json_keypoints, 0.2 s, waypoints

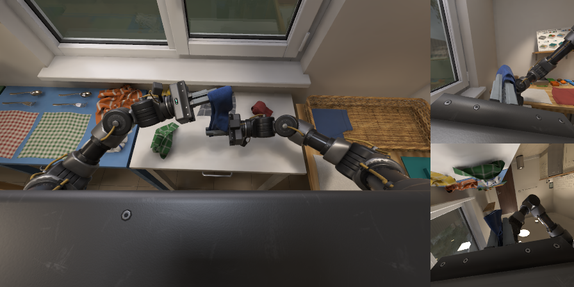R 438 24 968, -5 100 -6, -100 -5 -1, 4. L 458 4 1148, 18 -96 20, -93 -23 -29, 4. Base. Head 0 64. Camera 112 0 1539, 44 0 -90, 0 -100 0
{"right": {"points": [443.7, -95.9, 975.7, 450.2, 24.3, 968.3, 425.9, 23.1, 968.2]}, "left": {"points": [437.0, 119.3, 1124.0, 446.8, 0.8, 1144.1, 469.1, 6.3, 1151.0]}, "base": [0.0, 0.0, 0.000], "head": [0.001, 1.121]}

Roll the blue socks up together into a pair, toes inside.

{"right": {"points": [447.8, -97.9, 980.2, 448.2, 22.1, 967.6, 423.5, 19.6, 967.7]}, "left": {"points": [437.7, 119.2, 1127.0, 447.0, 0.3, 1145.1, 470.1, 5.8, 1152.3]}}
